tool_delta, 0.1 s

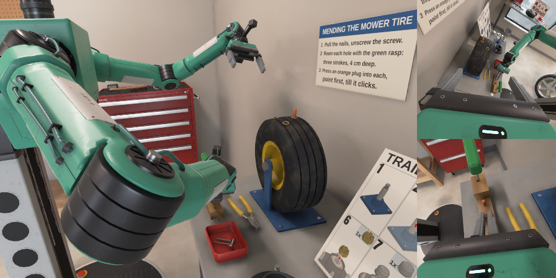R -14 428 709, -10 70 71, 99 1 13, 7. L 142 60 960, 13 58 -80, -92 -23 -32, 110. Base. Camera 483, -2 32 95, 100 6 0

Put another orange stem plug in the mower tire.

R518500480500500500493 L500500500500500500500 B500500500
